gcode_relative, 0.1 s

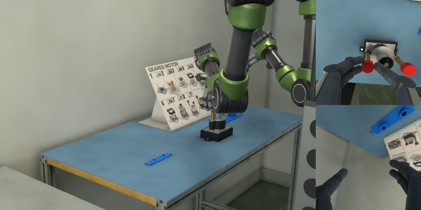R 410 -499 263, 56 -47 -68, 60 80 -7, 89, tips 0 -54 145, 12 53 147, -12 53 147. L 424 -160 139, -1 1 -100, 1 -100 -1, 22, tips 0 20 145, 12 -18 146, -12 -20 146. Base. Camera -541 1368 646, 61 -74 -27, -77 -64 1

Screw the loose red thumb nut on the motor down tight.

T1 G91 G1 X0.0 Y0.0 Z0.0 A0.0 B0.0 C0.0 S89.9
T2 G91 G1 X0.4 Y0.0 Z0.0 A0.0 B0.1 C7.9 S23.0
